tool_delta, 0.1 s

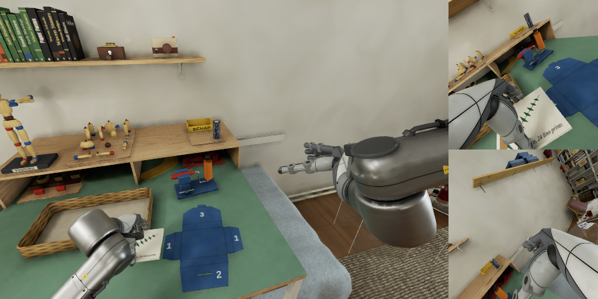R 180 255 425, -63 33 70, 73 -3 68, 104, tips 9 -10 133, 25 112 135, 6 113 135, -11 113 131. L -272 573 422, 7 100 4, 13 3 -99, 100, tips 9 9 133, 25 -107 135, 7 -108 135, -12 -108 131. Base. Head -8 29. Camera 671, 0 48 88, 100 0 0

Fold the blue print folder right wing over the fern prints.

R499503501500500500500t500500500i500500500m500500500r500500500 L502498501500500500485t500477504i500513502m500508501r500503500 B500500500
